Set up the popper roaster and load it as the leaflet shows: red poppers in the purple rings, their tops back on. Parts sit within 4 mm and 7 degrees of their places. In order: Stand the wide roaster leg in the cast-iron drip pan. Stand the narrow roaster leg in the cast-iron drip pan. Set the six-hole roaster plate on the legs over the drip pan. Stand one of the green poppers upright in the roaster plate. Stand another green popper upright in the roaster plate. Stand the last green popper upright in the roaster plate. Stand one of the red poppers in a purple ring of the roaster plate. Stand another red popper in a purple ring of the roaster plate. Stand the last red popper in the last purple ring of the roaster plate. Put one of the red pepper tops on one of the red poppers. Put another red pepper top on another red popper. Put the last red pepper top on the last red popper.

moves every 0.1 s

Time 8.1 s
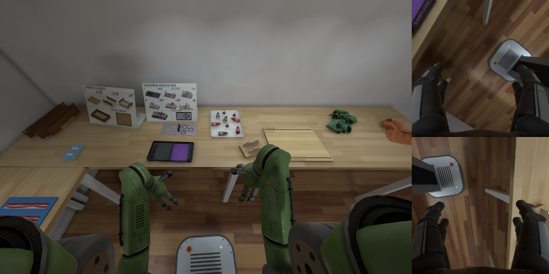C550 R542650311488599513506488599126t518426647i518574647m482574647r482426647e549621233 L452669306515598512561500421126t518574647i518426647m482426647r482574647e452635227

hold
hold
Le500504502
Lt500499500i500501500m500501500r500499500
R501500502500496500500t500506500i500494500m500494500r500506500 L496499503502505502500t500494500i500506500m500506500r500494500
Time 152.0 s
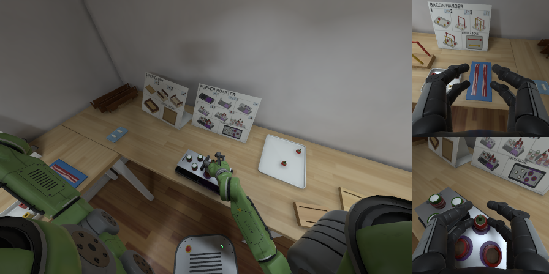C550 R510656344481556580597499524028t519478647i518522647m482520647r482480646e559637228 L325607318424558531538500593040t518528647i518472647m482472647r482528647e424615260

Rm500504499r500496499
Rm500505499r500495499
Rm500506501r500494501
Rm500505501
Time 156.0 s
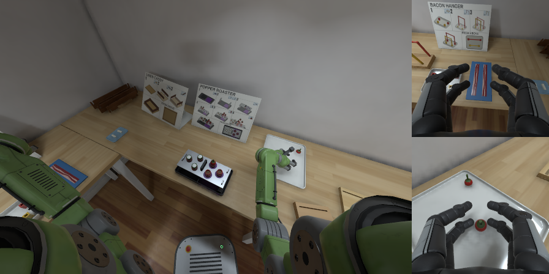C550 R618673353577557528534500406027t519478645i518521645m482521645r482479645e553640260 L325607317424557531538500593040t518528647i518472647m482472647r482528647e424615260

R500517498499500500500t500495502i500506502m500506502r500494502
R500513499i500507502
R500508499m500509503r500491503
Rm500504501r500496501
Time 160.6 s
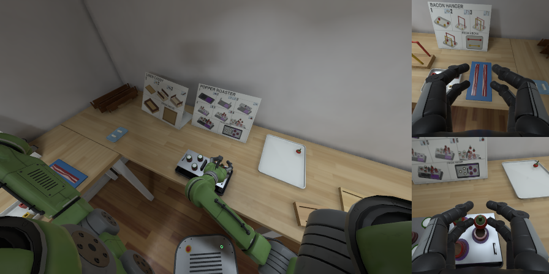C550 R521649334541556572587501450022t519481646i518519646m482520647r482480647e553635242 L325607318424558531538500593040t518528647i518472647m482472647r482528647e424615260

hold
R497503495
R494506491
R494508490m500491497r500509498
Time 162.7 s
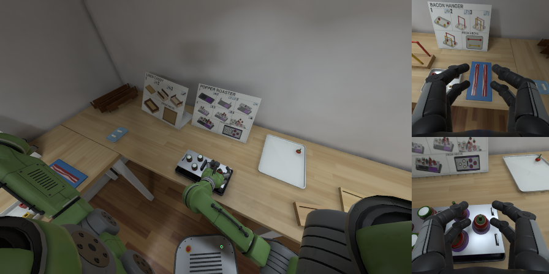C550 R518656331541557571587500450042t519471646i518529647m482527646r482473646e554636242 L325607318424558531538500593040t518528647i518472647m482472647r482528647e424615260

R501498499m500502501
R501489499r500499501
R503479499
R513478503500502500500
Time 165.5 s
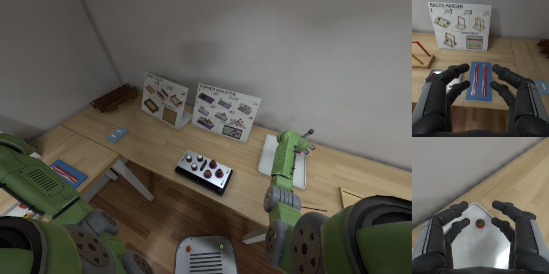C550 R646662373577557529536500407042t519471646i518529647m482529647r482471647e567630285 L325607317424557531538500593040t518528647i518472647m482472647r482528647e423615260

R510516503
R502511500500500500500
hold
hold
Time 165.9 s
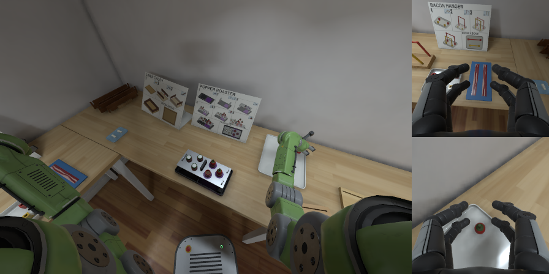C550 R650667374577557527534500406042t519471646i518529647m482529647r482471647e569630287 L325607317424557531538500593040t518528647i518472647m482472647r482528647e423615260

hold
hold
hold
R499507500i500499500m500498500r500502500
R498515500t500509498i500486496m500486496r500514496
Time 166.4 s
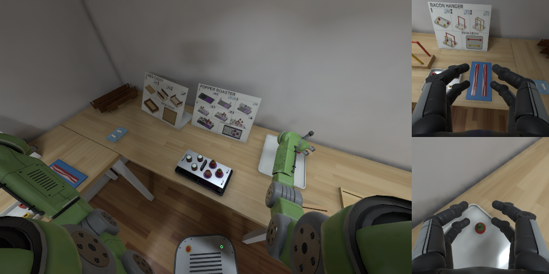C550 R650668374577557528534500406042t519471646i518529647m482529647r482471647e569630287 L325607317424557531538500593040t518528647i518472647m482472647r482528647e423615260

R498520499t500501500i500498500m500498500r500502500
R498519499t500507499i500489498m500489498r500511498
R499517499t500498502i500505502m500505502r500495502
R499513499t500498501
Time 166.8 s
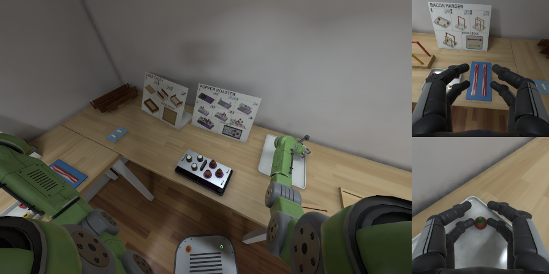C550 R649676374577557527534500406027t519477646i518520645m482520645r482480645e568631288 L325607317424557531538500593040t518528647i518472647m482472647r482528647e423615260

R500507499m500507501r500493501
Rm500503500r500497500
hold
Rm500502500r500497500
Rt500503500i500497500m500498501r500501501
Rt500505500i500495500m500496501r500504501
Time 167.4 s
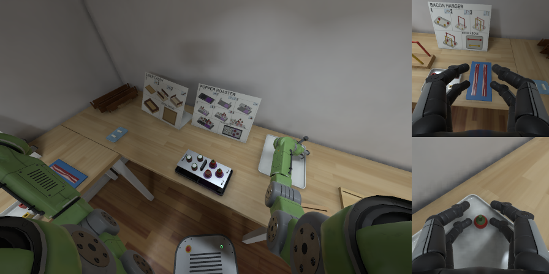C550 R649677375577557528534500406035t519474647i518526647m482526646r482475646e569631288 L325607317424557531538500593040t518528647i518472647m482472647r482528647e424615260

Rt500505500i500495500m500496500
Rt500505500i500495500m500494500r500505500
Rt500504499i500493498m500492498r500508498
Rt500514495i500479492m500479492r500522492
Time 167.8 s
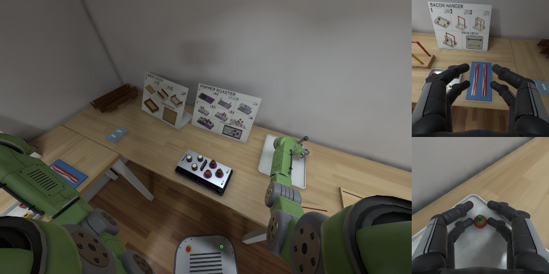C550 R649677375577557528534500406022t519481646i518519646m482520647r482478647e569631288 L325607317424557531538500593040t518528647i518472647m482472647r482528647e424615260

R500500498t500522490i500469485m500468484r500534484
R500493498t500496502i500506503m500500501r500502501
R500485498
R501480499m500501501r500501500
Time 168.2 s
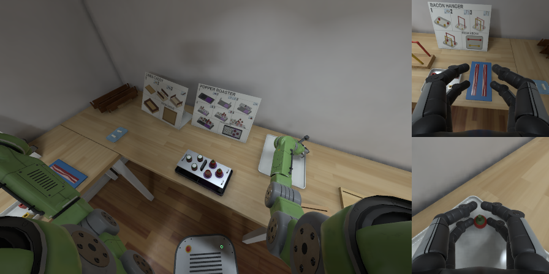C550 R649675375577557528534500406012t519485646i518513645m482520647r482479648e568631287 L325607317424557531538500593040t518528647i518472647m482472647r482528647e423615260

R500483499
R500489499i500502500r500503499
Rr500503499
Rm500498499
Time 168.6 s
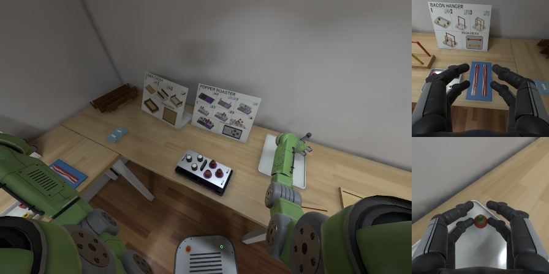C550 R649670374577557528534500406022t519481647i518519647m482521647r482479647e568630287 L325607317424557531538500593040t518528647i518472647m482472647r482528647e424615260

Rm500497499r500504499
R500498499
R495490498501499500500
R488482495501498500500m500496499
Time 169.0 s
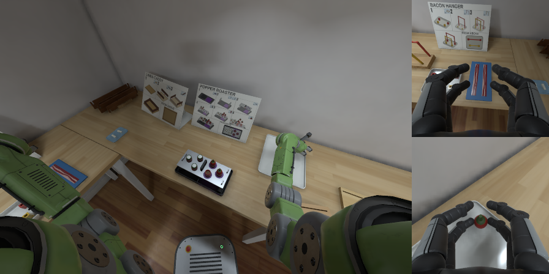C550 R649670374577557528534500406022t519481647i518519647m482521647r482480647e568630286 L325607317424557531538500593040t518528647i518472647m482472647r482528647e423615260

R471481490500494500500r500504499
R456482486500491500500m500495499
R446483483500489500500r500505498
R444482482500488500500
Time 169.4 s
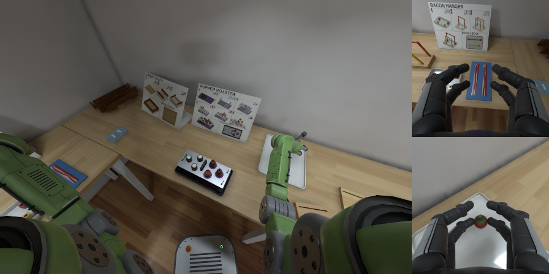C550 R632661370573557537545501410022t519481647i518519647m482520647r482480647e560635275 L325607317424557531538500593040t518528647i518472647m482472647r482528647e423615260

R443484482500488500500
R443485483500488500500m500494498
R443487483500488499500
R443487483500488499500
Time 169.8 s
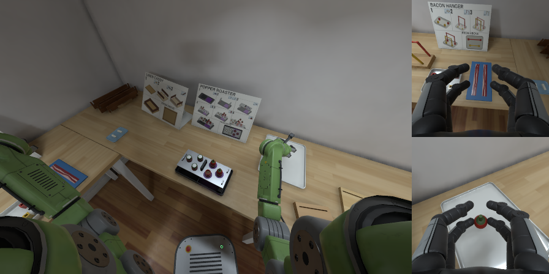C550 R609655363566556549559500420022t519481647i518519647m482520647r482480647e552637259 L325607317424557531538500593040t518528647i518472647m482472647r482528647e424615260

R443488482500488500500m500494498
R442489482500488501500r500506499
R442490482499488500500m500494498
R442491483500488500500
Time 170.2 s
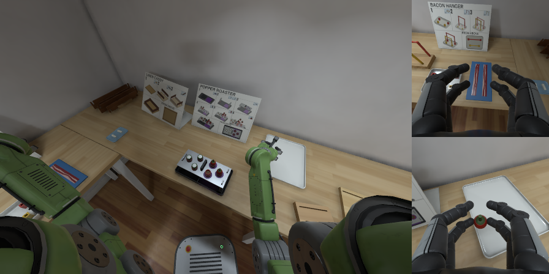C550 R584650357557556560572500431022t519481647i518519647m482520647r482480647e549637245 L325607318424557531538500593040t518528647i518472647m482472647r482528647e424615260

R443492483500488500500r500507498
R442492483500487500500
R442492483500487500500
R442494482500487501500m500494499
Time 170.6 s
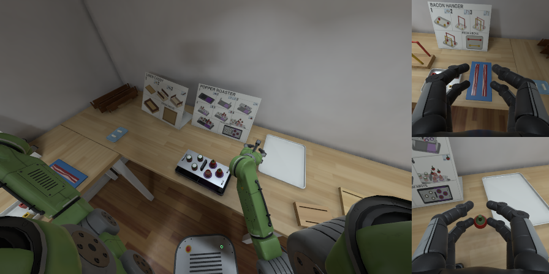C550 R560647350546556569583499444022t519481647i518519647m482520646r482480647e552636237 L325607318424558531538500593040t518528647i518472647m482472647r482528647e424615260

R442495482500487501500
R441495482500487500500r500508498
R441497482500487500500m500493498r500508497
R442498483500487501500
